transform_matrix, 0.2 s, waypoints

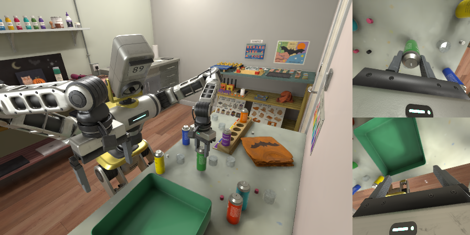R 358 -298 312, 0 0 -100, 0 -100 0, 110. L 378 116 127, 0 0 -100, -98 20 0, 44. Base. Camera 718 -447 632, -58 68 -45, 77 64 -4
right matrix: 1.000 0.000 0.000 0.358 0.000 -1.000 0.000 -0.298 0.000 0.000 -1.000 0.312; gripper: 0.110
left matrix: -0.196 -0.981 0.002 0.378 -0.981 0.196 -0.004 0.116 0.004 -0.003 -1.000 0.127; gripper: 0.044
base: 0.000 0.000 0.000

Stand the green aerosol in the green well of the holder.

left matrix: -0.195 -0.981 0.005 0.377 -0.981 0.195 -0.005 0.141 0.004 -0.006 -1.000 0.166; gripper: 0.028
